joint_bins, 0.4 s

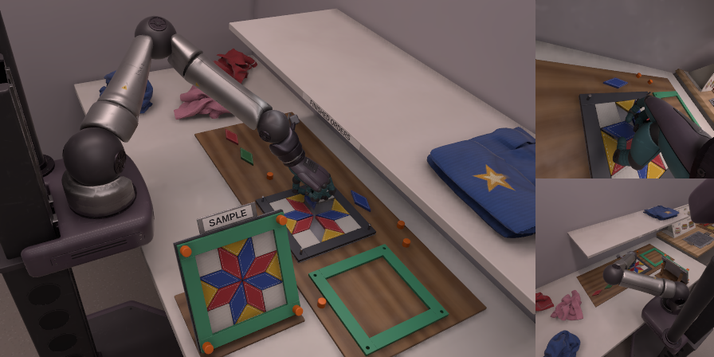R joints -50 71 -73 110 92 33 -20, 558 -69 33, 2 3 -100, 72 -69 0, 18, tips 17 24 107, 17 68 108, 6 45 65, -10 42 58, -22 41 53. Torso joints 644. Base. Camera -6 -810 851, 38 67 -64, 89 -45 7

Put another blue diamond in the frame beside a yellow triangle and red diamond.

129 128 129 128 130 127 126 7 128 128 128 128 128 128 128 128 128 128 128 128 128 128 128 128 128 128 128
